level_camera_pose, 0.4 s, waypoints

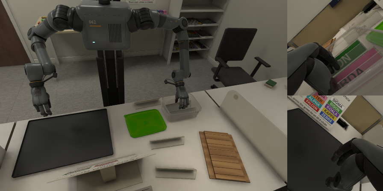R -479 672 572, 1 100 0, 32 -1 -95, 40, tips 16 19 124, 26 75 124, 6 75 125, -13 40 66. L 306 759 731, 10 94 -32, -21 34 92, 64, tips 17 18 120, 25 -62 123, 6 -63 123, -14 -60 119. Base. Camera 814, 5 68 73, 100 -7 0
R380668393501600500532499405040t500500500i500500500m500500500r500500500 L576690433510594468479534592064t500500500i500500500m500500500r500500500 B500500500

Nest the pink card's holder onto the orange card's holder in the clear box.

R380668393501600500532499405039i499499500 L576671434505599484477516596066t500503499i500502501m500503500r500500501
